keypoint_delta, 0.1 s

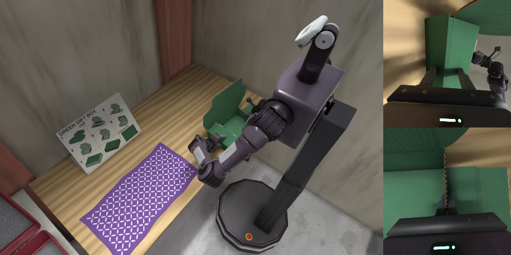R 390 1275 1131, -30 91 28, 69 0 73, 4. L 200 1215 904, 60 54 59, 38 -84 38, 56. Base. Camera 2073, 1 77 64, 100 -1 0

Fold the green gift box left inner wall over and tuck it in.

R502510501500502493506502500 L507493507494524493491510490 B500500500
